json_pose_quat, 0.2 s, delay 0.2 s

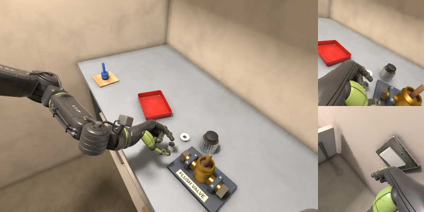R 590 -226 1211, 90 42 -7, 43 -87 25, 96, tips 15 -12 123, 21 106 124, 4 106 125, -13 107 122, -28 104 102. L 492 82 896, 62 -56 -55, -67 -74 0, 24, tips 15 -20 124, 15 -74 125, 7 -43 74, -10 -40 65, -22 -39 59. Camera 290 -188 1359, 37 64 -67, 89 -46 6
{"right": {"position": [0.590, -0.226, 1.211], "rotation": [0.064, -0.690, -0.246, -0.678], "gripper": 0.096, "thumb": [0.015, -0.012, 0.123], "index": [0.021, 0.106, 0.124], "middle": [0.004, 0.106, 0.125], "ring": [-0.013, 0.107, 0.122], "little": [-0.028, 0.104, 0.102]}, "left": {"position": [0.492, 0.082, 0.896], "rotation": [0.172, 0.822, -0.316, 0.442], "gripper": 0.024, "thumb": [0.015, -0.020, 0.124], "index": [0.015, -0.074, 0.125], "middle": [0.007, -0.043, 0.074], "ring": [-0.010, -0.040, 0.065], "little": [-0.022, -0.039, 0.059]}}

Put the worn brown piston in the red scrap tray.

{"right": {"position": [0.590, -0.227, 1.211], "rotation": [0.064, -0.689, -0.246, -0.678]}, "left": {"position": [0.510, 0.028, 0.939], "rotation": [0.198, 0.801, -0.356, 0.438], "thumb": [0.015, -0.019, 0.124], "ring": [-0.010, -0.040, 0.066], "little": [-0.021, -0.039, 0.059]}}
